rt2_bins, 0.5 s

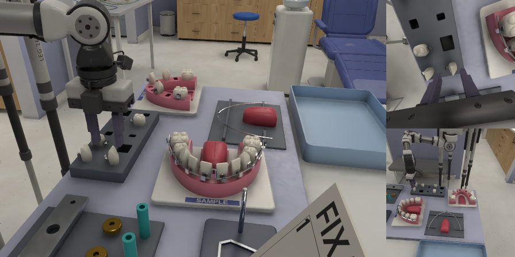R 698 -103 89, 0 0 -100, 93 36 0, 38. Base. Camera 1114 -470 414, -44 75 -49, 86 51 1

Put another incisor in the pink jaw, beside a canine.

0 129 129 101 127 129 126 166 128 128 128
